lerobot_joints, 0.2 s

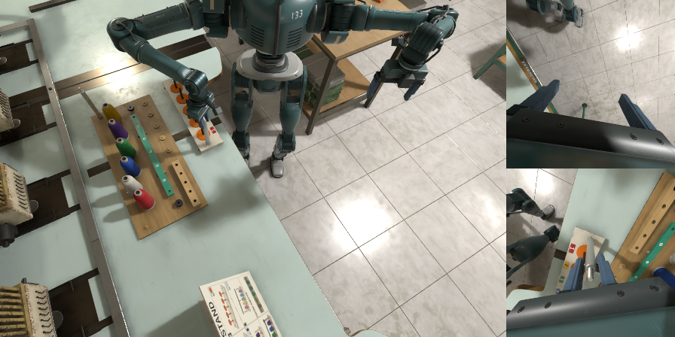R joints 89 66 -97 128 -96 84 -5, 352 -252 180, 0 0 -100, 92 -40 0, 26. L joints 122 75 -95 111 108 -111 40, 362 359 385, 0 0 -100, 0 100 0, 110. Torso joints 473. Base. Camera 997 -65 1068, -46 1 -89, -4 100 3
{"right_j1.pos": 89.0, "right_j2.pos": 66.1, "right_j3.pos": -97.4, "right_j4.pos": 127.5, "right_j5.pos": -95.5, "right_j6.pos": 83.9, "right_j7.pos": -4.8, "right_grip.pos": 24, "left_j1.pos": 121.8, "left_j2.pos": 74.6, "left_j3.pos": -94.6, "left_j4.pos": 111.5, "left_j5.pos": 108.2, "left_j6.pos": -110.9, "left_j7.pos": 39.9, "left_grip.pos": 100, "t1.pos": 473.1, "forward.pos": 0.0, "left.pos": 0.0, "turn_left.pos": 0.0}

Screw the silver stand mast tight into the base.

{"right_j1.pos": 88.5, "right_j2.pos": 66.2, "right_j3.pos": -96.7, "right_j4.pos": 127.6, "right_j5.pos": -95.7, "right_j6.pos": 84.0, "right_j7.pos": -34.4, "right_grip.pos": 24, "left_j1.pos": 121.8, "left_j2.pos": 74.6, "left_j3.pos": -94.6, "left_j4.pos": 111.5, "left_j5.pos": 108.2, "left_j6.pos": -110.9, "left_j7.pos": 39.9, "left_grip.pos": 100, "t1.pos": 473.2, "forward.pos": 0.0, "left.pos": 0.0, "turn_left.pos": 0.0}
